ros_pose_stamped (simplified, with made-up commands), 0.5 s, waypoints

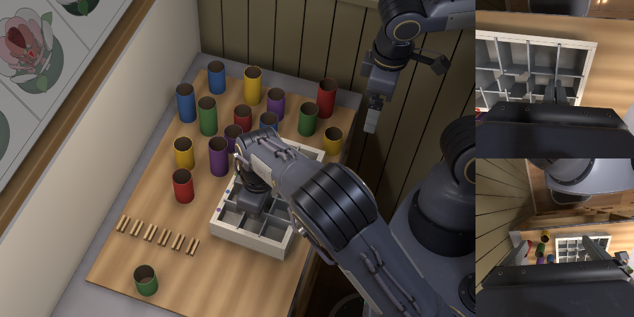R 260 -212 261, 0 0 -100, 1 100 0, 110. L 435 -18 62, 0 0 -100, 4 100 0, 2. Base. Camera 235 605 1183, 21 -54 -82, -94 -34 -1
right_pose: {position: {x: 0.2599, y: -0.2122, z: 0.2612}, orientation: {x: 0.004, y: 1.000, z: 0.002, w: 0.002}}
right_gripper: {position: 0.1100}
left_pose: {position: {x: 0.4347, y: -0.0184, z: 0.0619}, orientation: {x: 0.021, y: 1.000, z: 0.000, w: 0.002}}
left_gripper: {position: 0.0023}
base: {forward: 0.0000, left: 0.0000, turn_left: 0.000}

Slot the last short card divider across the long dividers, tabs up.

left_pose: {position: {x: 0.4353, y: -0.0182, z: 0.0541}, orientation: {x: 0.021, y: 1.000, z: 0.001, w: 0.001}}
left_gripper: {position: 0.0173}
base: {forward: 0.0001, left: 0.0000, turn_left: 0.000}
